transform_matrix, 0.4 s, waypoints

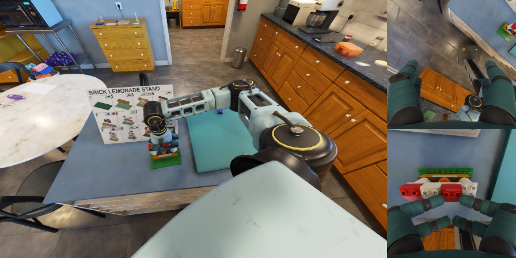R 419 -148 113, -2 0 -100, -51 -86 0, 20, tips 19 -17 109, 19 18 109, -19 9 105, -19 -10 104. L 354 354 565, 0 0 -100, 0 -100 0, 112, tips 19 66 131, 19 -66 131, -19 -66 131, -19 66 131. Base. Head -41 52. Camera 109 -49 645, 46 -40 -79, -66 -75 0
right matrix: 0.861 -0.508 -0.017 0.419 -0.508 -0.862 0.004 -0.148 -0.017 0.005 -1.000 0.113; gripper: 0.020; thumb: 0.019 -0.017 0.109; index: 0.019 0.018 0.109; middle: -0.019 0.009 0.105; ring: -0.019 -0.010 0.104
left matrix: 1.000 0.000 -0.002 0.354 0.000 -1.000 -0.001 0.354 -0.002 0.001 -1.000 0.565; gripper: 0.112; thumb: 0.019 0.066 0.131; index: 0.019 -0.066 0.131; middle: -0.019 -0.066 0.131; ring: -0.019 0.066 0.131
base: 0.000 0.000 0.000
head: -0.722 0.915

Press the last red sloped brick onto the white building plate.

right matrix: 0.861 -0.508 -0.015 0.419 -0.508 -0.861 0.004 -0.147 -0.015 0.004 -1.000 0.110; gripper: 0.005; thumb: 0.019 -0.011 0.105; index: 0.019 0.009 0.103
left matrix: 1.000 0.000 -0.002 0.355 0.000 -1.000 -0.002 0.355 -0.002 0.002 -1.000 0.565
base: 0.000 0.000 -0.001
head: -0.719 0.915
